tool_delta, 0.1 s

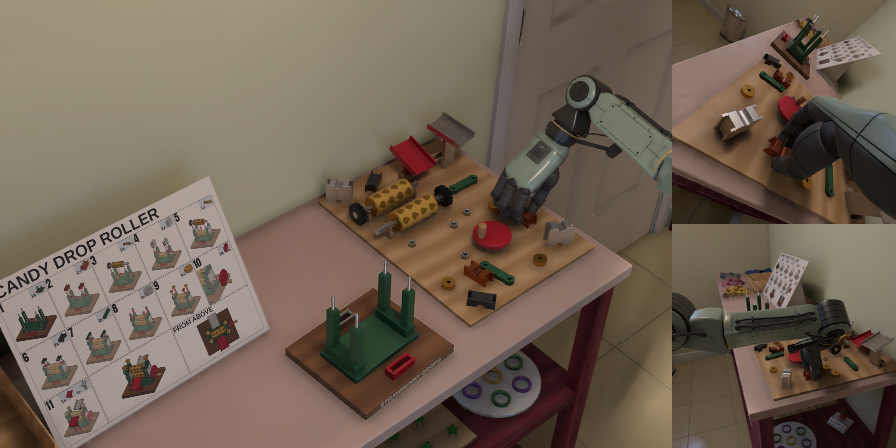R 376 1326 1563, -7 99 10, -81 0 -58, 23, tips 20 35 149, 27 77 150, 5 77 150, -16 78 145. Base. Camera 1358, 0 66 75, 100 0 0

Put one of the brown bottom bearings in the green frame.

R500500500500500500483t500504498i500498499m500499499r500494500
